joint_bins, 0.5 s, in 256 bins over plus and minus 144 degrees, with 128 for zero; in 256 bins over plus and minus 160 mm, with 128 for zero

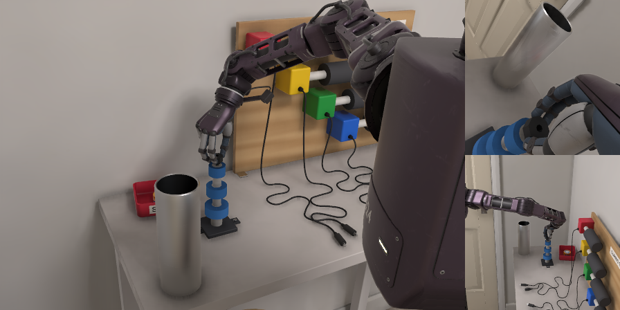R joints 45 95 -77 71 -33 63 79, 319 -522 190, 0 0 -100, 60 80 0, 21, tips 13 23 105, 21 56 105, 5 57 105, -8 36 47, -18 35 43. Torso joints 852. Base. Camera 255 379 642, 3 -89 -45, -100 -4 2

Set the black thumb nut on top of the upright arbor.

127 129 127 131 130 123 131 18 128 128 128 128 128 128 128 128 128 128 128 128 128 128 128 128 128 128 128
